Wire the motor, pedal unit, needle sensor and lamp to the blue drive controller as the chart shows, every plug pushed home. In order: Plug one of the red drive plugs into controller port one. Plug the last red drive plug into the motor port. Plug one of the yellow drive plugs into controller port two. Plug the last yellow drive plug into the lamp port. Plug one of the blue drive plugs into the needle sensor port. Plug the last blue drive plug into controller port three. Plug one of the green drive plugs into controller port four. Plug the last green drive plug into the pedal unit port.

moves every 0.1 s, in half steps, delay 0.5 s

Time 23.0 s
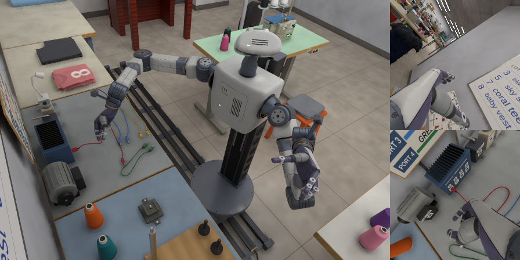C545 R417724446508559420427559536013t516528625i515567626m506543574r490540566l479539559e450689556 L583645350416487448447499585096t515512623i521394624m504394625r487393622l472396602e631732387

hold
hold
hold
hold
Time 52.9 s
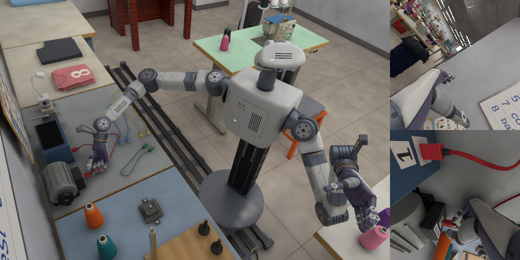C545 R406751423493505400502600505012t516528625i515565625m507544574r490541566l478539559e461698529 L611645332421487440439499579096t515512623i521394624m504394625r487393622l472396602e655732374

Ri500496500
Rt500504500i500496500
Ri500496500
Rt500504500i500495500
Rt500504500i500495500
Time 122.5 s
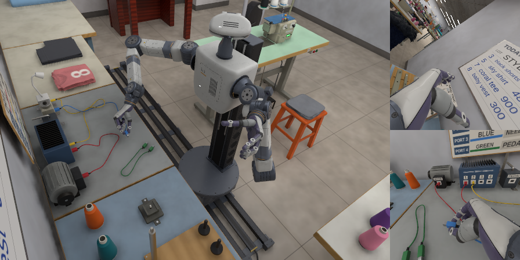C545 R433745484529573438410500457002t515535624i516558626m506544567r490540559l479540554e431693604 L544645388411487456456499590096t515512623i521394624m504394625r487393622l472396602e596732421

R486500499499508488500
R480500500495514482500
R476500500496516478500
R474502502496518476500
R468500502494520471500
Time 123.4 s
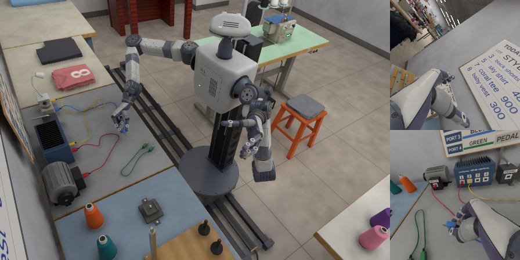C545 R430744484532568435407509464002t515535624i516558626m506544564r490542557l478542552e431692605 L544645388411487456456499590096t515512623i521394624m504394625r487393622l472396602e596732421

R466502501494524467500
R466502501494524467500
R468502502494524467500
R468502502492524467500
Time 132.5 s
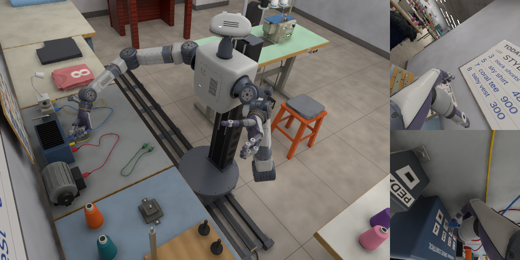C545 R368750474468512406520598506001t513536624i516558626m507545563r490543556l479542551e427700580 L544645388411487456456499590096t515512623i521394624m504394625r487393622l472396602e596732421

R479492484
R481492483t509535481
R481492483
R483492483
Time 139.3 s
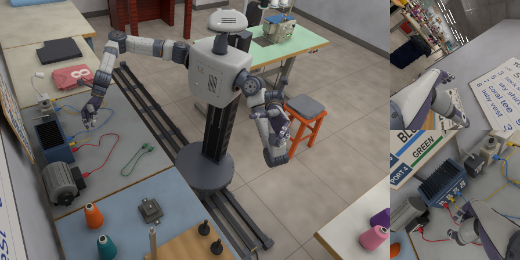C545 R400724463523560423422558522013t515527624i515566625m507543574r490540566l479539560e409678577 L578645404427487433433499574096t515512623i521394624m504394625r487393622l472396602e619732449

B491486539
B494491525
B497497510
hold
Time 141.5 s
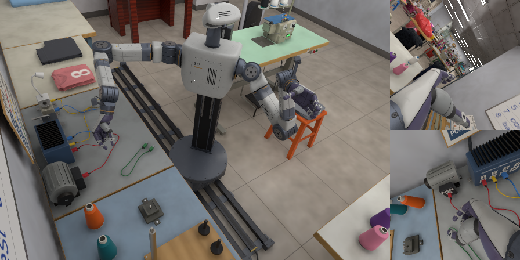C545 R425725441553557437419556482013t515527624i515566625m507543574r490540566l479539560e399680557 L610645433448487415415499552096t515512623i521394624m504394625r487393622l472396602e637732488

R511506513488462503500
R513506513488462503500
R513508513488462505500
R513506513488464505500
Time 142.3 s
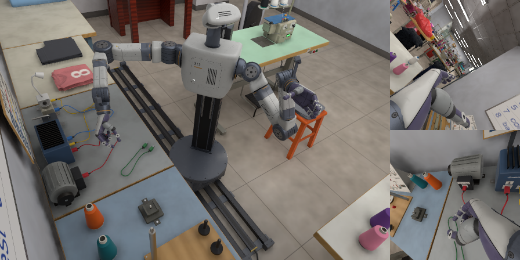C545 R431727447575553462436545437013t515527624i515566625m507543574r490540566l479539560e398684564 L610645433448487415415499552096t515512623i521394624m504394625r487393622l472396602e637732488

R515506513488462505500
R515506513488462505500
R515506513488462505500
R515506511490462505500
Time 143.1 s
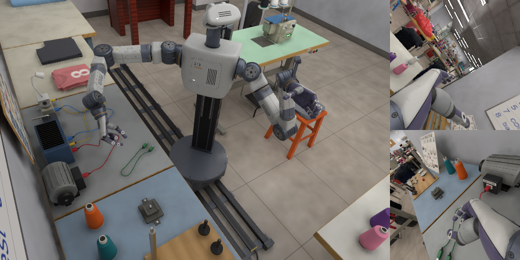C545 R437729454583555492472530409013t515527624i515566625m507543574r490540566l479539560e398688562 L610645433448487415415499552096t515512623i521394624m504394625r487393622l472396602e637732488

R517504513490462505500
R517506513490462505500e508506473
R517504511490462505500e508500469
R517504511488462505500
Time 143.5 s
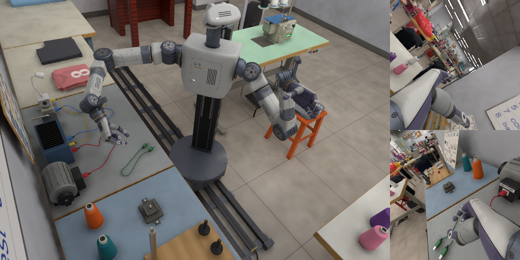C545 R440730457581558510496521402013t515527624i515566625m507543574r490540566l479539560e399692558 L610645433448487415415499552096t515512623i521394624m504394625r487393622l472396602e637732488

R519504513488462505500
R519506515490462503500
R519506513490462505500
R519504513490462505500
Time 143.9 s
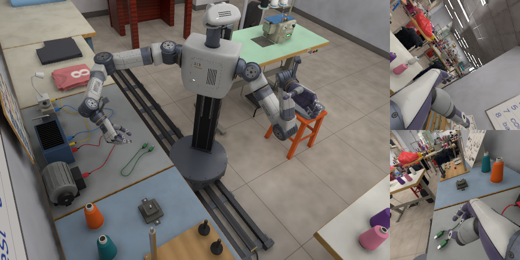C545 R443732460574562526522514403013t515527624i515566625m507543574r490540566l479539560e400694552 L610645433448487415415499552096t515512623i521394624m504394625r487393622l472396602e637732488

R519504513488462505500
R517506513488464505500
R519506515490462505500
R519508515490462505500e512496473
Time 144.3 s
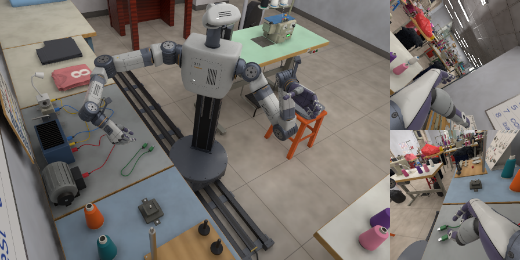C545 R446733463563567538546507411013t515527624i515566625m507543574r490540566l479539560e402695546 L610645433448487415415499552096t515512623i521394624m504394625r487393622l472396602e637732488

R519516513490462505500
R519528513490464503500
R515550511492472503500
R509566509494484502500
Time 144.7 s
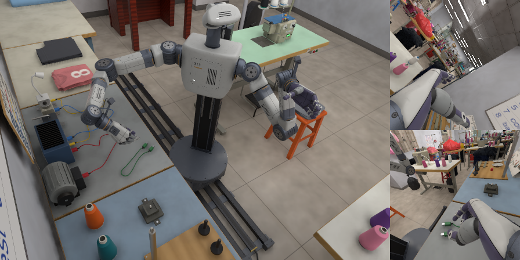C545 R449734466549573547567503426013t515527624i515566625m507543574r490540566l479539560e404696541 L610645433448487415415499552096t515512623i521394624m504394625r487393622l472396602e637732488

R504564504498492502500
R500550502
R500526500
hold
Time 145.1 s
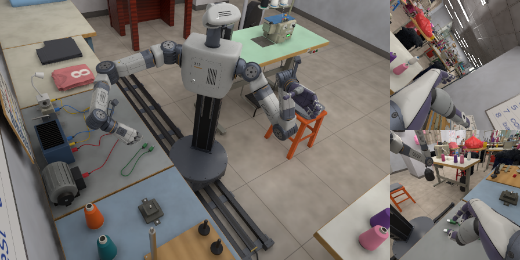C545 R453739470532579553585500448013t515527624i515566625m507543574r490540566l479539560e408698534 L610645433448487415415499552096t515512623i521394624m504394625r487393622l472396602e637732488

hold
hold
R510512501t500502500i500498500
R518524503t501508498i501493498m500500498r500500498l500500499
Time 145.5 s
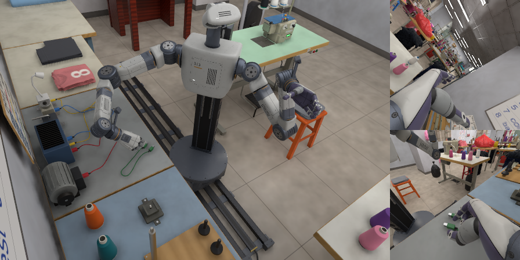C545 R454750471528580553588500453013t515527624i515566625m507543574r490540566l479539560e409702533 L610645433448487415415499552096t515512623i521394624m504394625r487393622l472396602e637732488

R518530505t500503499i500497499m499500500r500500499l500499500e502508500
R508528503t500508498i501493498m500500498r500500498l500500498e502504498
R504524498t500499500i500501500m500500501r500500501l500500501
R504520498t500505499i500495499m500500498r500500499l500501499
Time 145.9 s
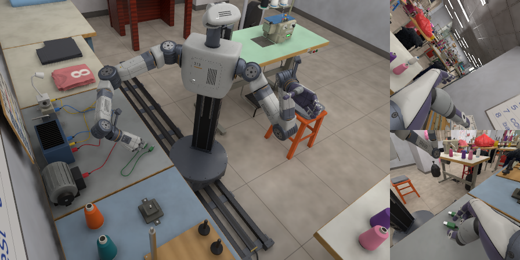C545 R454751471528580553588500453013t515527624i515566625m507543574r490540566l479539560e409702533 L610645433448487415415499552096t515512623i521394624m504394625r487393622l472396602e637732488

Rt500502500i500498500m500500497r500500497l500500498
Rt500505499i500496499r500500497
Rt500506499i501495499m500500497r500500497l501500498
Rt500507498i501493498m500500497r500500497l501501498
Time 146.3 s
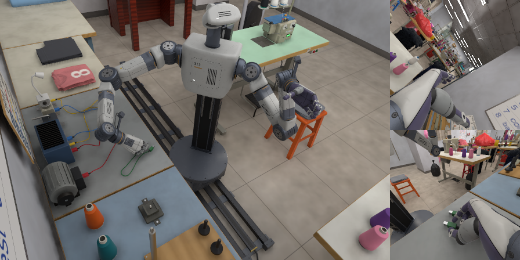C545 R456757471528580553588500453003t516534623i516560624m506543573r490540565l479539559e410704533 L610645433448487415415499552096t515512623i521394624m504394625r487393622l472396602e637732488

Rt500508498i501492498m500500497l501501498
R500494500t500509497i501491497m500500497r500500497l500500498
R500484500t501510497m500500497r500500497l500500498
R500466500i501490497m500500497l500500498
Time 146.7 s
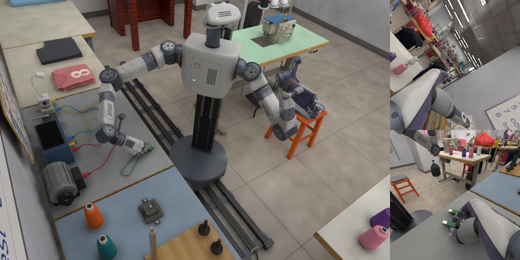C545 R457758471528580553588500453002t516535623i516559624m506544570r490540562l479539556e410705533 L610645433448487415415499552096t515512623i521394624m504394625r487393622l472396602e637732488

R500448500t502511497i502490497m500500497r500501498l500501498
R500440500m500501498l500501498
R500442500t501512496i502489496
R500456500t501512496i502488496m500501499r499501499l500501499
R500478500i502487496
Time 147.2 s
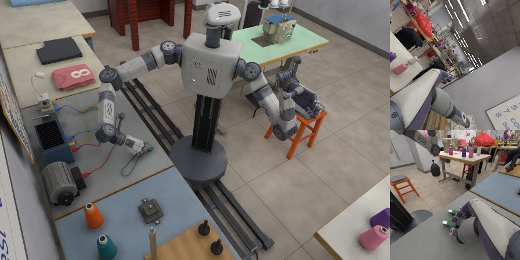C545 R457756471528580553588500453001t515535623i516559624m507544566r490540559l479540553e410703533 L610645433448487415415499552096t515512623i521394624m504394625r487393622l472396602e637732488

Rt502513496r499501499
Ri501486495r500502499
Rt502514495
R500500500500502498500t502515495i502485494
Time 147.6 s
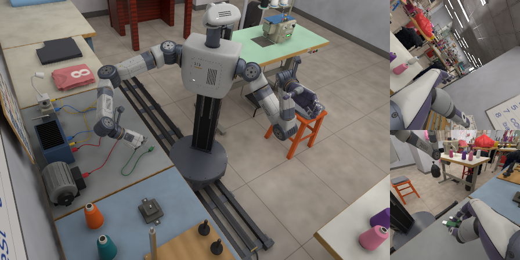C545 R457746471528580553588500453001t516536623i516559624m507544563r491541557l479541552e409700534 L610645433448487415415499552096t515512623i521394624m504394625r487393622l472396602e637732488

R494500502502510498500
R488500503504518498500e486490525
R484500505504524498500e484492531
R482498505506526498500
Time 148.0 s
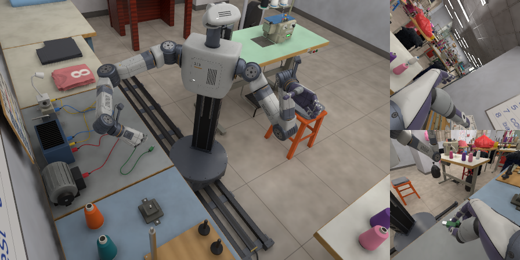C545 R457743471528580553588500453001t516536623i516558625m507545563r490543556l478542551e408699534 L610645433448487415415499552096t515512623i521394624m504394625r487393622l472396602e637732488

R479498506506532496500
R477498506508536497500
R475498508508538497500
R475498508508540495500
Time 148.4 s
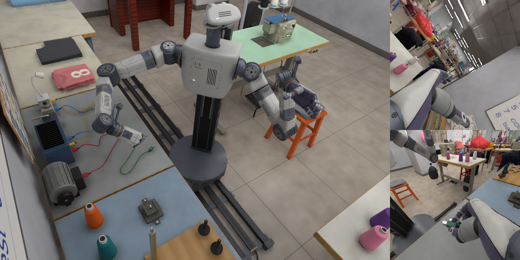C545 R456743471534579552584500446001t516536623i516558625m507545563r490543556l478542551e406698538 L610645433448487415415499552096t515512623i521394624m504394625r487393622l472396602e637732488

R475498508508540495500
R475498508508538497500
R475498508508538497500
R475498508508540497500
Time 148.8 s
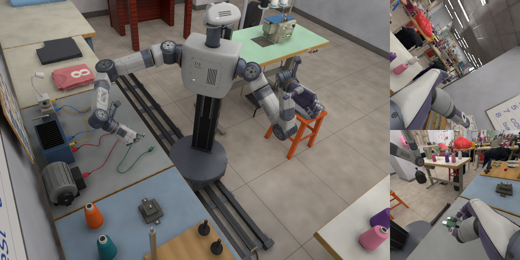C545 R452743472546575547569502428001t516536623i516558625m507545563r490543556l478542551e403698547 L610645433448487415415499552096t515512623i521394624m504394625r487393622l472396602e637732488

R475498508508540495500
R475496508508540497500e490476549
R475498510510540497500
R477498510508540497500
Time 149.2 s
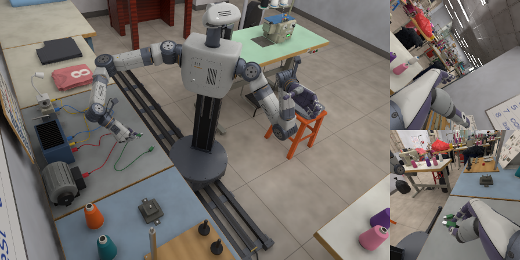C545 R447742473560571537548505412001t516536623i516558625m507545563r490543556l478542551e400697558 L610645433448487415415499552096t515512623i521394624m504394625r487393622l472396602e637732488

R477498510508540495500
R477498510508540495500
R477498508508540497500
R479498508508538497500
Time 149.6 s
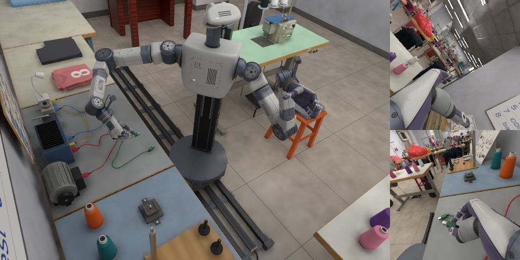C545 R443742475570568522522510403001t516536623i516558625m507545563r490543556l478542551e398693568 L610645433448487415415499552096t515512623i521394624m504394625r487393622l472396602e637732488

R479496510508538497500
R479496510510538497500
R479496510510540497500
R479498508508540497500
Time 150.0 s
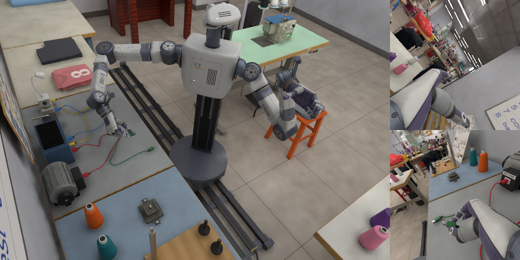C545 R438741476576564506495516401001t516536623i516558625m507545563r490543556l478542551e397690578 L610645433448487415415499552096t515512623i521394624m504394625r487393622l472396602e637732488

R479498508508540497500
R479498508508540495500
R479496508508540495500
R479496510508540497500
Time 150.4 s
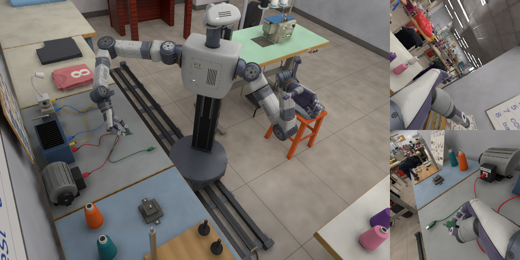C545 R434740477577563489469522408001t516536623i516558625m507545563r490543556l478542551e398687586 L610645433448487415415499552096t515512623i521394624m504394625r487393622l472396602e637732488

R479496508510540497500
R479498508510540495500
R479498508508540495500
R479498508509540493500
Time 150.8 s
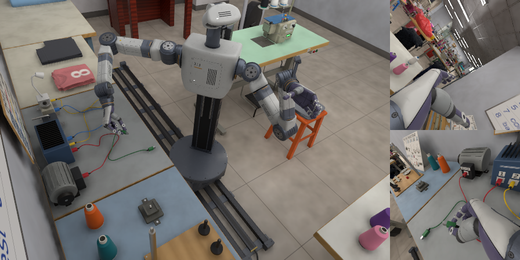C545 R430740478574562474448528419001t516536623i516558625m507545563r490543556l478542551e399685591 L610645433448487415415499552096t515512623i521394624m504394625r487393622l472396602e637732488

R477498508509538491500
R475498510507538488500
R473500510507538488500
R473500510505538486500
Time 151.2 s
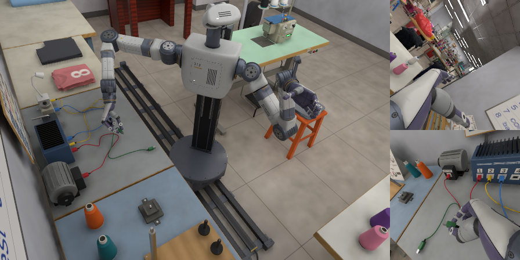C545 R425739480565562456427535441001t516536623i516558625m507545563r490543556l478542551e400683596 L610645433448487415415499552096t515512623i521394624m504394625r487393622l472396602e637732488

R471502510505538482500
R471502510503536480500
R469502510502534478500
R469504512500532478500
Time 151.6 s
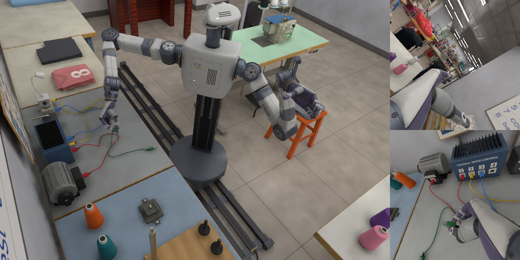C545 R421739481557561445418541461001t516536623i516558625m507545563r490543556l478542551e401683597 L610645433448487415415499552096t515512623i521394624m504394625r487393622l472396602e637732488

R467504512500532476500
R467506512498530474500
R465504511496530472500
R465506511494528471500
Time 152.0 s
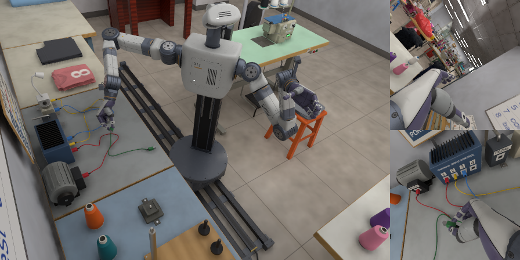C545 R415739482548557433416552484001t516536623i516558625m507545563r490543556l478542551e401682599 L610645433448487415415499552096t515512623i521394624m504394625r487393622l472396602e637732488

R465506511492526469500
R465506511492524469500
R465506511492524469500
R465506511492526469500
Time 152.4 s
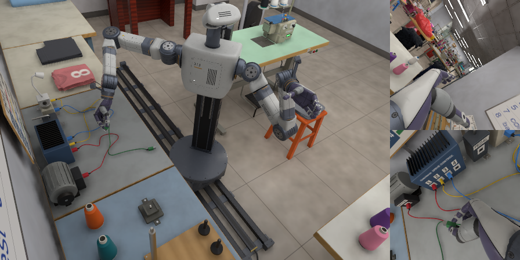C545 R408739484541549423425566502001t516536623i516558625m507545563r490543556l478542551e402681601 L610645433448487415415499552096t515512623i521394624m504394625r487393622l472396602e637732488

R467508512490526469500
R467508512490526469500
R465508511490524469500
R465506509490524469500
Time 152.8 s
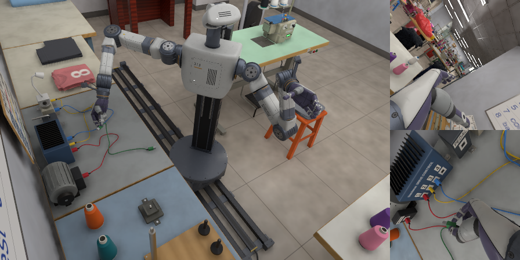C545 R400740486533535413444582512001t516536623i516558625m507545563r490543556l478542551e403680605 L610645433448487415415499552096t515512623i521394624m504394625r487393622l472396602e637732488

R467506510492524471500
R467506510492526469500
R465506509490526469500
R463508509490524469500
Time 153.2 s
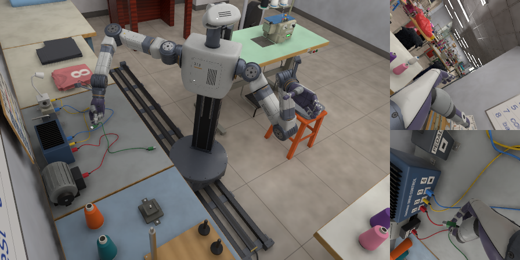C545 R393741488523523406465593514001t516536623i516558625m507545563r490543556l478542551e404679607 L610645433448487415415499552096t515512623i521394624m504394625r487393622l472396602e637732488

R458512505490524471500
R454518499492522473500
R447526486494516479500
R446532476497510488500
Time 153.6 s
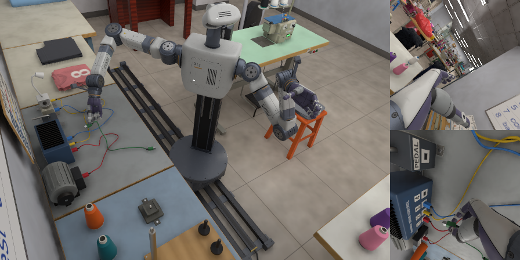C545 R386742490512515402485598513001t516536623i516558625m507545563r490543556l478542551e404679607 L610645433448487415415499552096t515512623i521394624m504394625r487393622l472396602e637732488

R452530472498506494500
R466524477
R481514489
R492506495
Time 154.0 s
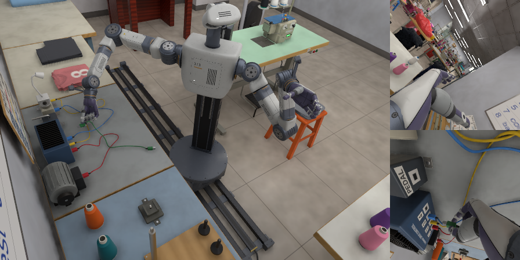C545 R377744491498507400507600507001t516536623i516558625m507545563r490543556l478542551e404680606 L610645433448487415415499552096t515512623i521394624m504394625r487393622l472396602e637732488

hold
hold
hold
R494500496496500504500
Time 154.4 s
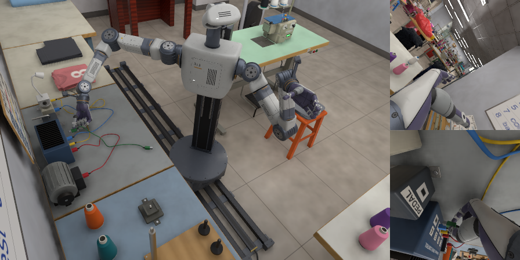C545 R368750486493506400514599505001t516536623i516558625m507545563r490543556l478542551e401684598 L610645433448487415415499552096t515512623i521394624m504394625r487393622l472396602e637732488

R488502493493500510500
R486504493
R488502495
R490500495
R492500495t502514496
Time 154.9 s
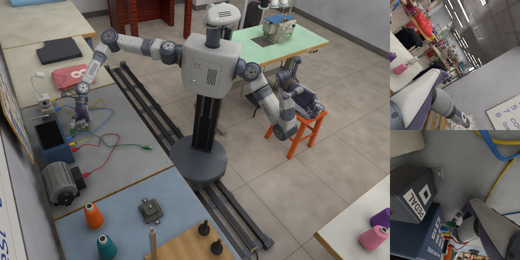C545 R367750485493505400513599504001t516536623i516558625m507545563r490543556l478542551e400684597 L610645433448487415415499552096t515512623i521394624m504394625r487393622l472396602e637732488

R494500496
R494500496
R494498496502500498500
R494498496502500496500
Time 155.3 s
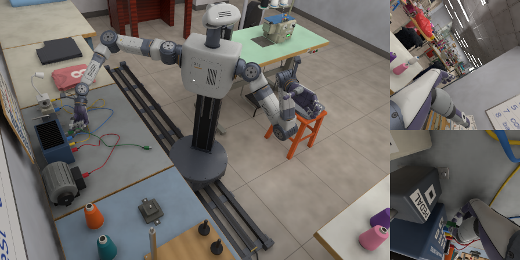C545 R365751484493502400509600502001t516536623i516558625m507545563r490543556l478542551e400685595 L610645433448487415415499552096t515512623i521394624m504394625r487393622l472396602e637732488

R494498496502502496500
hold
hold
hold
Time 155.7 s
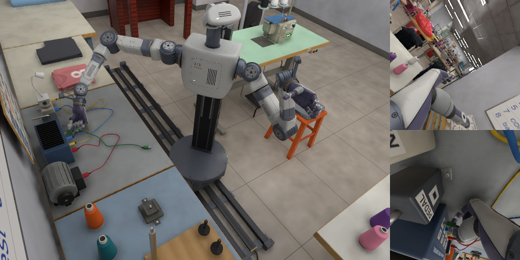C545 R363750483493503400509600502001t515535624i516558624m507545563r490543556l478542551e400685594 L610645433448487415415499552096t515512623i521394624m504394625r487393622l472396602e637732488

R491494491505500490500t505524490i505476489m500500501r500500501
R487488487509498483500t506535482i507467481
R481488485509500487500t507536481i507466480
R481490483i508465479r500500499
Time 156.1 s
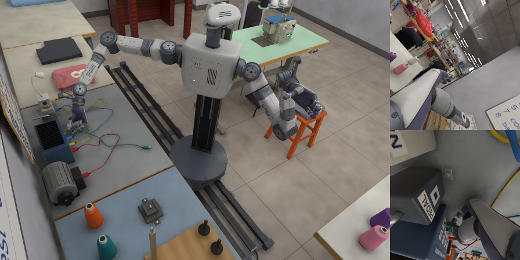C545 R363750483493504400511599503001t514535624i516558624m507545563r490543556l478542551e400685594 L610645433448487415415499552096t515512623i521394624m504394625r487393622l472396602e637732488

R479490480i508464479m500500499
R478492478t508534482i508464480
R477492480
R481492481
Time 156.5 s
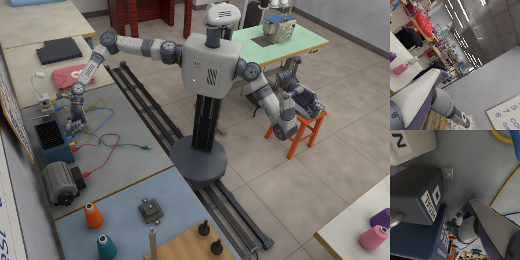C545 R362750483494509401519598508000t513537623i516558625m507545563r490543557l478542551e399686592 L610645433448487415415499552096t515512623i521394624m504394625r487393622l472396602e637732488

Rt509530484i508461479
R491492485
hold
hold
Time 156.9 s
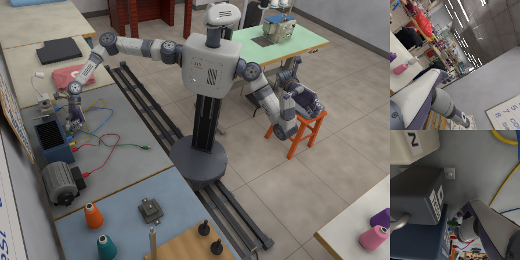C545 R360749482494511401520598510000t510541622i515562625m507545563r490543556l478542551e399686590 L610645433448487415415499552096t515512623i521394624m504394625r487393622l472396602e637731488

R496496494498500500500i508460477
R500500500500500500500t508522489i506468485
R500500500t502508497i501489497
Rt499500500i499502500
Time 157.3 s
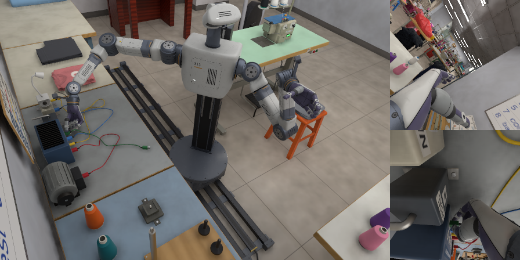C545 R360749481494511401520598510000t509543621i515563626m507545562r490543556l478542551e399686590 L610645433448487415415499552096t515512623i521394624m504394625r487393622l472396602e637731488

Rt499498500i499504500
Rt500496500i500505500
Rt503489501i500505499m500499505r500498504l500498504
Rt505488502i500503500l500499503
Rt504491502i500499500m500500506r500498507l501498506
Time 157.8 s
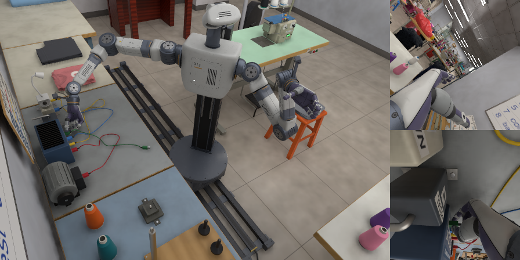C545 R360749482494511401520597510000t510541622i515562626m507545562r490543556l478542551e399686590 L610645433448487415415499552096t515512623i521394624m504394625r487393622l472396602e637731488

R502500504t503496501m499500506r500500504
R505498518m500500503r500500504l500500503
R511496537t502499501m500500502l500500502
R518488550504496506500i500499500m500500502r500500502l500500502
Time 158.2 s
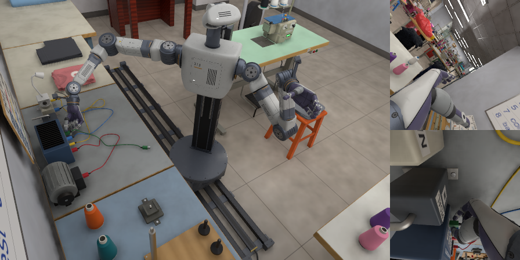C545 R360749481494511401520598510008t511534622i515568625m507544565r490542558l478541553e399686590 L610645433448487415415499552096t515512623i521394624m504394625r487393622l472396602e637732488

R524482552507492513500
R527474542512490521500m500500502r500499501
R528470530516488527500m500500502r500499501
R527466518518486531500
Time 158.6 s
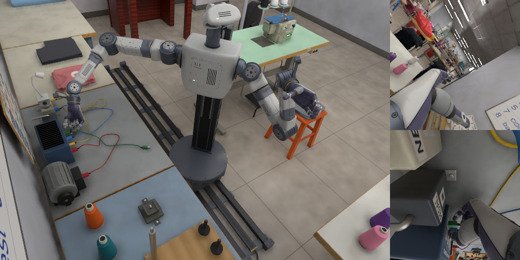C545 R361749485494511401520598510013t515528624i515567626m507544571r490541564l478540558e400685594 L610645433448487415415499552096t515512623i521394624m504394625r487393622l472396602e637732488

R525466514518484531500
R525466512518484533500
R525468514520484534500
R527468514520486534500
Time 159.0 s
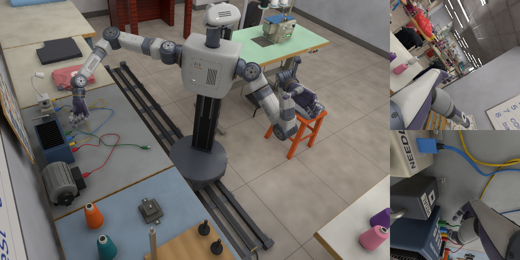C545 R365745493498517401509598516013t515527625i515567626m507544573r490540565l479539559e402682602 L610645433448487415415499552096t515512623i521394624m504394625r487393622l472396602e637732488

R527466512518486531500
R527466510518484531500
R529468510518482531500e505500510
R531472508516480531500e505502510
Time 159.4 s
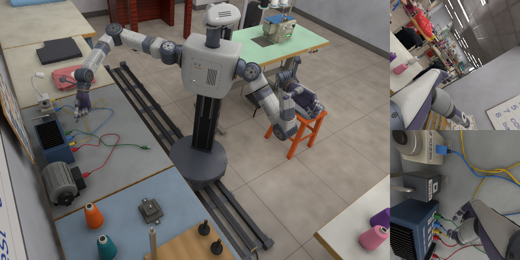C545 R371739496503529404484595528013t515527625i515567626m507543574r490540566l479539559e404680607 L610645433448487415415499552096t515512623i521394624m504394625r487393622l472396602e637732488

R532474506512480531500
R534478505510478531500
R536480503508474531500
R540484499506472529500
